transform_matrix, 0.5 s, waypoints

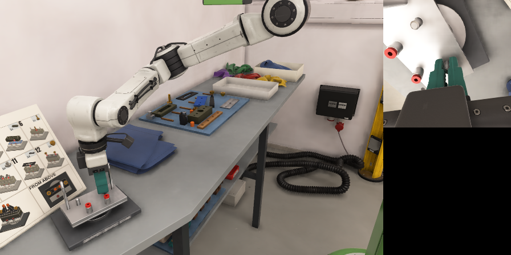R 684 407 926, 0 0 -100, 78 -62 0, 9. Base. Camera 139 822 1397, 47 -77 -42, -86 -51 -3
matrix: 0.624 0.782 0.000 0.684 0.782 -0.624 -0.002 0.407 -0.002 0.001 -1.000 0.926; gripper: 0.009
base: 0.000 0.000 0.000

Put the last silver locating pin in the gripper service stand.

matrix: 0.624 0.782 0.000 0.685 0.782 -0.624 -0.001 0.408 -0.001 0.001 -1.000 0.923; gripper: 0.019
